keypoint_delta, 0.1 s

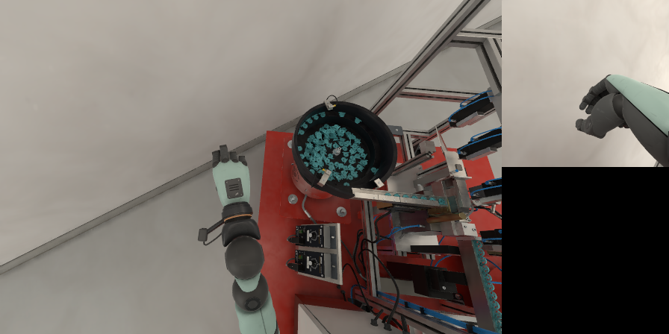R -72 476 203, -15 64 75, -13 -76 63, 18, tips 15 30 124, 22 63 125, 5 63 125, -11 40 66, -27 38 59. Base. Head -11 69. Camera 1193, 0 93 36, 100 0 0

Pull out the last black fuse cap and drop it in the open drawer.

R500500499500500500500500500t500500500i500500500m500499500r500500500l500500500 B512489490
